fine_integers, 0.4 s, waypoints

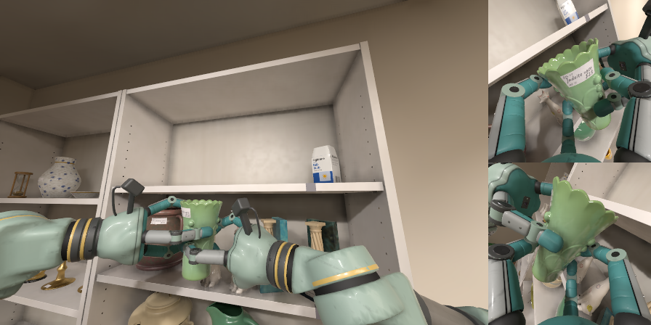R 433 180 141, 39 92 5, 92 -39 0, 47, tips 0 -53 146, 15 15 143, -16 14 142. L 428 210 165, 74 -67 1, -67 -74 0, 65, tips 0 59 146, 30 -20 145, -21 -16 144. Camera 107 23 226, 95 24 21, 25 -97 0
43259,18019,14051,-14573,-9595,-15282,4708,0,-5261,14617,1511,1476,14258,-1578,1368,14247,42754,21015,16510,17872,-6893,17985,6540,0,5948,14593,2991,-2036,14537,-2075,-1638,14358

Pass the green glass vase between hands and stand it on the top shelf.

43290,18013,14146,-14577,-9598,-15271,3185,0,-2047,13932,1783,-495,13936,-1448,-684,13643,42780,20932,16430,17875,-6903,17955,13022,0,7610,14723,6336,-3610,14613,-5857,-3463,14658
